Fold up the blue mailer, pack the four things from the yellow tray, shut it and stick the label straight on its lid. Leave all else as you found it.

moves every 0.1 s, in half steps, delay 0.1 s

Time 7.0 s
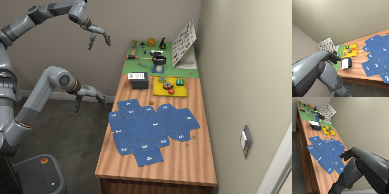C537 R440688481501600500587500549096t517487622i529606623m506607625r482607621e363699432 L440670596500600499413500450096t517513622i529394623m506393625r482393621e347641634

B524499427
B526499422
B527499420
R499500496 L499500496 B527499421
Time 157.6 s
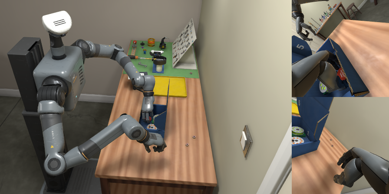C537 R517741466502600508597497524031t517523624i526571625m506570625r487540566e412726432 L508764552514599505511493599046t516485624i526424625m506423625r486457556e456704644

L500448500r500502507
L501438501t501499500r500501506
L508424503499496501500r500500504
L519418507496488504500r500500503
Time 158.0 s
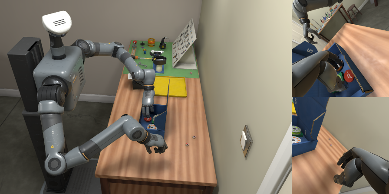C537 R517741465502600508597497522031t517523624i526571625m506570625r487540566e413725432 L509751552514599505510493599050t517486624i527420625m506420625r487460564e457700645

L542428514492480509500
L560444519489472512500
L560462519488468513500
L554474519489466515500
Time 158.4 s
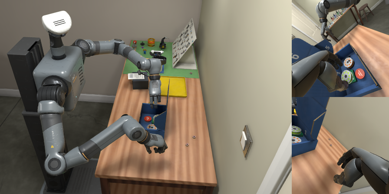C537 R517741465502600508597496523031t517523624i526571625m506570625r487540566e412725432 L519737555507600501493500600049t517486624i527420625m506420625r487460566e458695645

L544488517491468514500
L539496514489468512500
L536502514488468511500e499500501
L537502515489470512500
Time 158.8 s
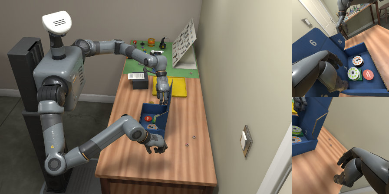C537 R517741465502600508597496523031t517523624i526571625m506570625r487540566e412725432 L528735558497600493468506595049t517486624i527420625m506420625r487460567e459695645

L537500515489470512500
L536500514489468512500
L537502515489468512500
L537502515488468513500
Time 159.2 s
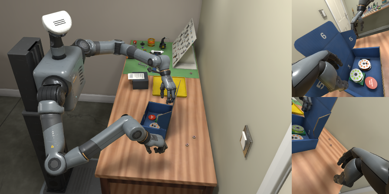C537 R517741465502600508597496523031t517523624i526571625m506570625r487540566e412725432 L537735561490598482444509582049t517486624i527420625m506420625r487460567e459695644

L536500514488468513500
L536500514489468512500
L538500512489468512500m500500499
L536502514489470512500
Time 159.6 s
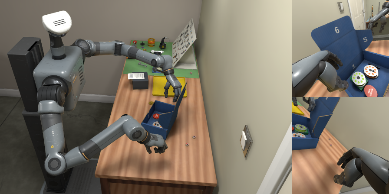C537 R517741465502600508597496523031t517523624i526571625m506570625r487540566e412725432 L545735564486595470425509565049t517486624i527420625m506421625r487460567e460697643

L536500514489470512500
L533500513491470511500
L521500508494482505500
hold
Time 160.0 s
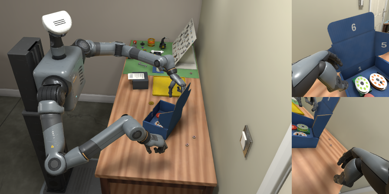C537 R517741465502600508597497523031t517523624i526571625m506570625r487540566e412725432 L551735566486591462413507549049t517486624i527420625m506421624r487460567e460697642

Lm500499501
L499500499500500500500
hold
B499500501
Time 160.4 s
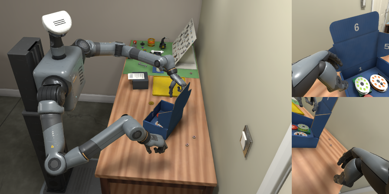C537 R517741465502600508597497523031t517523624i526571625m506570625r487540566e412725432 L551735566486591461413507548049t517486624i527420625m506420625r487460567e460698642

B491500507
B477500519
R494494502 L493496504m500501500 B462499532
B452498542
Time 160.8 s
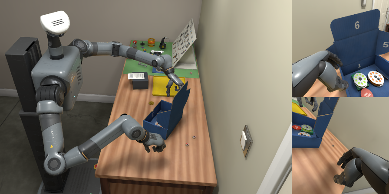C537 R513742472501600508596497527031t517523624i526571625m506570625r487540566e409725434 L542736574487591461411507544049t517486624i527420625m506420625r487460567e446698646

R491492505 L490492506 B448498544
B451498539
B459499531
L506504495 B473499520
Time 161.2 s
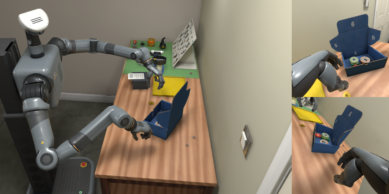C537 R499740488501600508592496538031t517523624i526571625m506570625r487540566e403725437 L516734593493591459406508534049t517486624i527420625m506421625r487460567e418698652

R504504496 B488500508
L507504499
L509506498
hold
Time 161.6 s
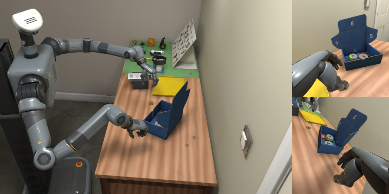C537 R496740490500600508591496540031t517523624i526571625m506570625r487540566e399725438 L510735596494591459405508531049t517486624i527420625m506421625r487460567e406698654

hold
hold
hold
hold
